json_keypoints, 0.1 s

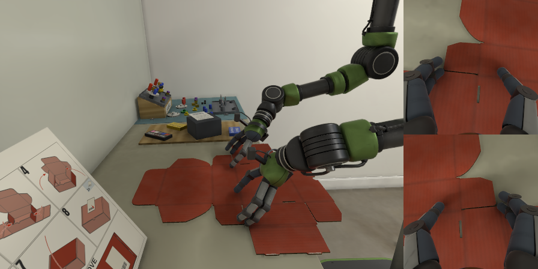R 557 -131 23, 65 0 -76, -2 -100 -1, 99, tips 0 -59 146, 12 58 147, -12 57 147. L 556 129 23, 65 1 -76, 3 -100 1, 100, tips 0 59 146, 12 -58 147, -12 -58 147. Base. Camera 622 648 399, 4 -93 -35, -100 -2 -6
{"right": {"points": [479.5, -130.1, 115.0, 558.1, -70.8, 24.1, 556.0, -190.3, 22.9], "thumb": [0.0, -59.0, 145.6], "index": [11.5, 57.6, 146.7], "middle": [-11.5, 57.4, 146.9]}, "left": {"points": [478.0, 127.9, 114.8, 557.5, 68.9, 24.3, 554.1, 188.9, 22.7], "thumb": [0.0, 59.2, 146.0], "index": [11.5, -58.1, 146.7], "middle": [-11.5, -57.7, 146.6]}, "base": [0.0, 0.0, 0.000]}

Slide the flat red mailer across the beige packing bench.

{"right": {"points": [481.8, -135.0, 135.0, 560.6, -75.1, 44.9, 558.5, -193.5, 42.3], "thumb": [0.0, -59.9, 145.6], "index": [11.5, 58.0, 146.6], "middle": [-11.5, 54.2, 147.5]}, "left": {"points": [479.7, 131.2, 135.5, 557.9, 71.7, 44.6, 555.5, 190.5, 42.4], "thumb": [0.0, 59.5, 145.9], "index": [11.5, -58.5, 146.7], "middle": [-11.5, -54.1, 147.2]}, "base": [0.0, -0.2, 0.000]}
